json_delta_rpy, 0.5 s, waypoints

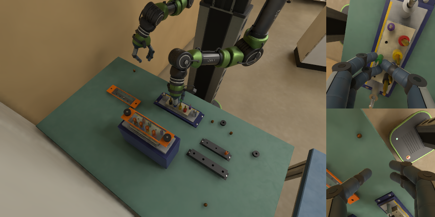R 297 -242 127, 0 0 -100, -86 51 0, 30, tips 0 -24 146, 12 23 147, -12 23 147. L 390 42 71, -20 5 -98, 96 21 -19, 0, tips 0 8 145, 12 -13 148, -12 -3 144. Base. Camera 825 255 763, -43 -31 -85, -56 83 -2

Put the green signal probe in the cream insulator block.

{"right": {"position": {"x": 0.2, "y": -0.2, "z": -0.1}, "rotation": {"roll": 0.2, "pitch": 0.3, "yaw": 0.0}, "thumb": {"thumb_x": 0.0, "thumb_y": -0.7, "thumb_z": -0.1}, "index": {"index_x": 0.0, "index_y": -0.2, "index_z": 0.0}, "middle": {"middle_x": 0.0, "middle_y": 0.7, "middle_z": 0.0}}, "left": {"position": {"x": 0.5, "y": 0.6, "z": -5.0}, "thumb": {"thumb_x": 0.0, "thumb_y": -6.2, "thumb_z": -2.1}, "index": {"index_x": 0.0, "index_y": 12.8, "index_z": -4.9}, "middle": {"middle_x": 0.0, "middle_y": 0.9, "middle_z": -0.9}}, "base": {"forward": 0.0, "left": 0.6, "turn_left": 0.0}}
